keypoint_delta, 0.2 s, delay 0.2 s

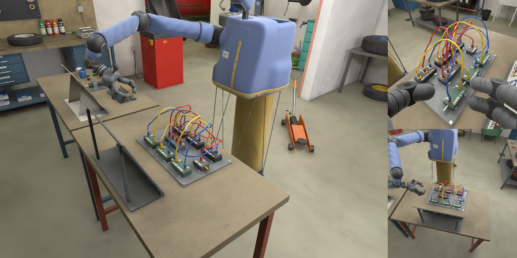R -310 550 1257, 77 60 -21, -31 6 -95, 48, tips 0 -36 159, 15 34 160, -15 34 160. Base. Camera 830, 1 51 86, 100 -1 0

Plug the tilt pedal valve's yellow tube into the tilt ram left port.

R478438522492509499491513509t500500500i500500500m500500500 B500500500
